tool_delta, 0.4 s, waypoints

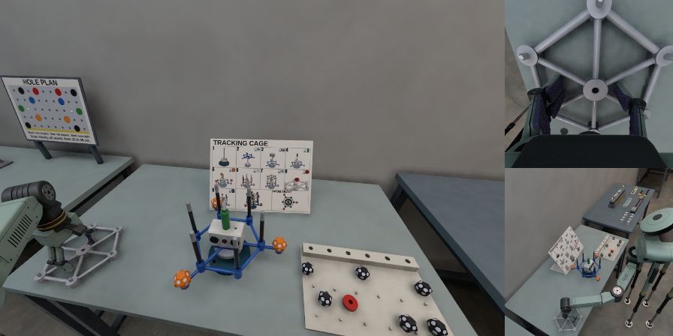R -561 566 355, 0 100 0, 13 0 99, 85. Base. Camera 581, 0 55 83, 100 0 0

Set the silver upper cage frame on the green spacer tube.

R500500504500500500460 B500500500
